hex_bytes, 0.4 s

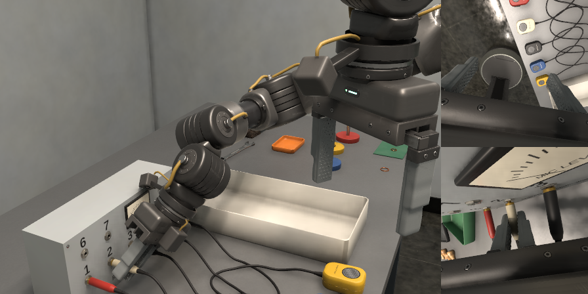R -165 486 657, -62 74 -26, 38 57 72, 11. L 136 224 425, 0 100 0, -46 0 89, 110. Camera 535, -1 38 93, 100 1 0

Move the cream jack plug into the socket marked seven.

6FA7FA77D8008007FFFFF7FA7F98008008007FF000
